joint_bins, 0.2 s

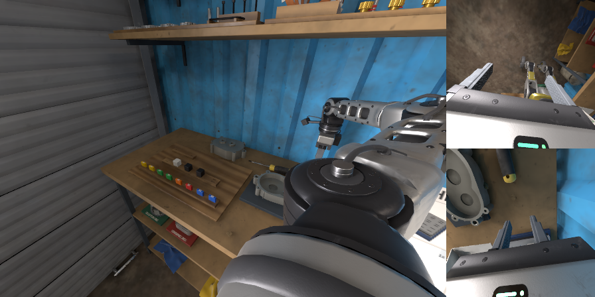R joints 80 121 -97 66 -79 78 -57, 50 -736 126, 0 0 -100, -1 -100 0, 39. L joints -9 127 29 113 130 -90 35, 340 300 355, 0 0 -100, 0 -100 0, 110. Torso joints 464. Base. Head -58 32. Camera 88 -76 509, 45 -72 -53, -85 -53 0

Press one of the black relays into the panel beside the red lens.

119 121 137 150 126 125 157 90 128 128 128 128 128 128 128 255 127 128 128 128 128 128
